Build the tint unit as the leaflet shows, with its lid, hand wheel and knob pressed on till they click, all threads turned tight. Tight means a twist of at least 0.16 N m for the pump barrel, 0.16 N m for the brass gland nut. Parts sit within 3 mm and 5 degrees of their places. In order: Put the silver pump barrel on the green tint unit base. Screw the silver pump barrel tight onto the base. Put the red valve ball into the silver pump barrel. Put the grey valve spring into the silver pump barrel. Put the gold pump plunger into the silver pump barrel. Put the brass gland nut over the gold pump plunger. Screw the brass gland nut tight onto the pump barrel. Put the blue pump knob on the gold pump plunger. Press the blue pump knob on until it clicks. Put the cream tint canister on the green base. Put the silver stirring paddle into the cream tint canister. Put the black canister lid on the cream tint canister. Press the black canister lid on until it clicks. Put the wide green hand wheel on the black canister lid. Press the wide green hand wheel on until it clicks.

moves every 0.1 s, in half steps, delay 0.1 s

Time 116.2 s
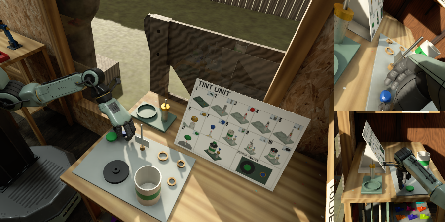C545 R467685406503600497571496430042t519526649i531587650m508587650r487548579e357649418

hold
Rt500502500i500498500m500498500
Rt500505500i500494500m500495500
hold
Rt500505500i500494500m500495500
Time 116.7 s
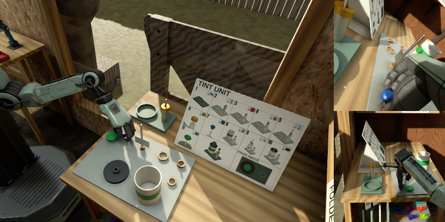C545 R467686406503600497571496430038t519527649i531584650m508585650r487548579e357649418

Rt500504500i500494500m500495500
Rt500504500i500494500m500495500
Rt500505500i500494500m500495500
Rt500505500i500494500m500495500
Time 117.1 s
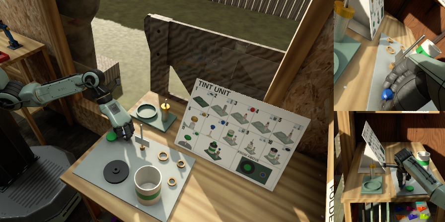C545 R467686406503600497571496430024t519533649i531576650m508577650r487548579e357649418

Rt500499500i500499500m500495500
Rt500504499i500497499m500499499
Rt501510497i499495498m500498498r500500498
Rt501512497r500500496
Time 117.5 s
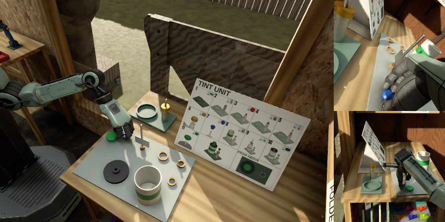C545 R467686406503600497571496430022t519534649i531573650m508575650r487548579e357649418

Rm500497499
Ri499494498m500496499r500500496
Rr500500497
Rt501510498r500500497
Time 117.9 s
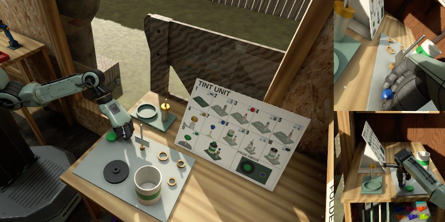C545 R467686406503600497571496430020t519535649i531574650m508575650r487548574e357649418

Rr500501497
R500496500t501511497r500501497
R502476502i499494498r500501497
R509454505t502512497m500496498r500501497
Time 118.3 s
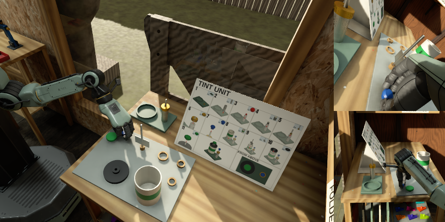C545 R467685406503600497571496430020t519535649i531574650m508575650r487549570e357649418

R530436517i499493498m500495498
R555426528r500502499
R572426536t501513497
R579428542
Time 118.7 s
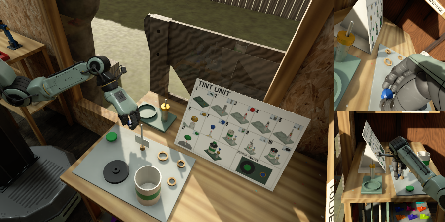C545 R474672409503600497571496430020t520536649i531574650m508575649r487551568e367645420

R583430543i498492498
R583432545500498500500
R585434545
R585438545
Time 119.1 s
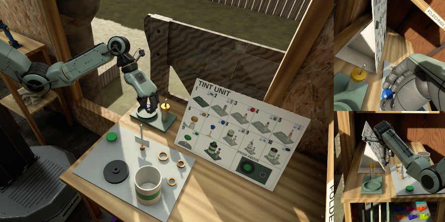C545 R494655420502600497572496430020t519536649i531574650m508575649r487552568e387632425

R577450542
R564468533
R541496522
R519520512
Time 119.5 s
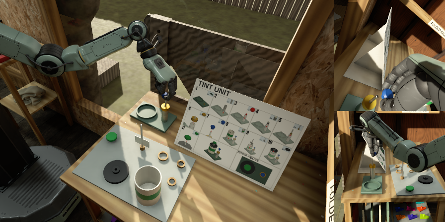C545 R510646428502600497572497430020t519536649i531574650m508575649r487552568e402615431

R508520503
R502508500
hold
hold
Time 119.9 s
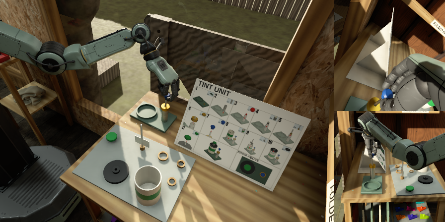C545 R512649429503600497572496431020t519536649i531574650m508575649r487552568e404613432

hold
R498504500504500502500
R498508500506500503500
R498510498
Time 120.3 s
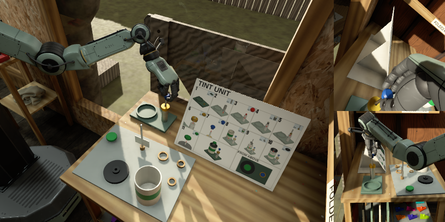C545 R512650429502600499572498430020t519536649i531574650m508575649r487552568e404613431

R498512498502500500500
hold
R500502500
hold
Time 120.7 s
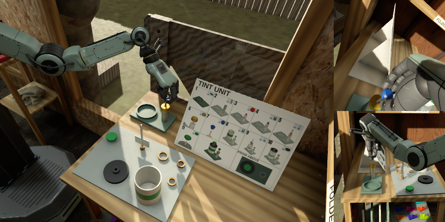C545 R512652429502600501572499431020t519536649i531574650m508575649r487552568e403614431

hold
R496502502498500498500
R494506505495500494500
hold
R498502502
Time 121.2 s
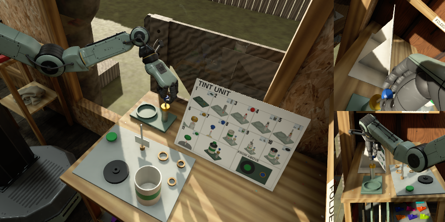C545 R511652430504600499572497431020t519536649i531574650m508575649r487552568e402615431

hold
hold
Rt501507499i500496499m500497499
Rt501500500i500499500m500499500
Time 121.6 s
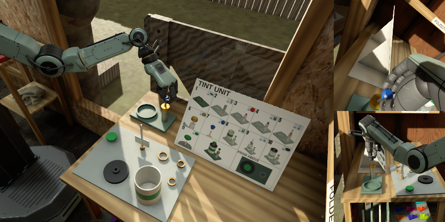C545 R511653430504600499572496431020t519536649i531574650m508575649r487552568e402616432

Rt500499500i500501500m500501500
hold
Ri500501500m500502500
Rt500499500i500502500
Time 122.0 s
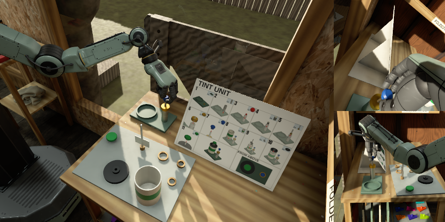C545 R511653430504600499572496431023t519533649i531575651m508576650r487552568e402616432

Rt500495500i499506500m500505500r500500501
R500498500t500492500i499510500m500508500r500498505
R500484500i500509499m500507500r500497508
R500470500498500498500t500497499i500505499r500497508
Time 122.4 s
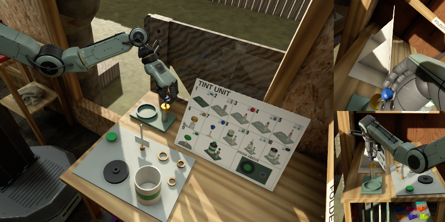C545 R511653430504600499572496431030t519530649i531579651m508580650r487552569e402616432

R498466500492500487500r500499506
R492472501487500475500t500501500
R486478502482500468500r500500502
R486480502480500464500
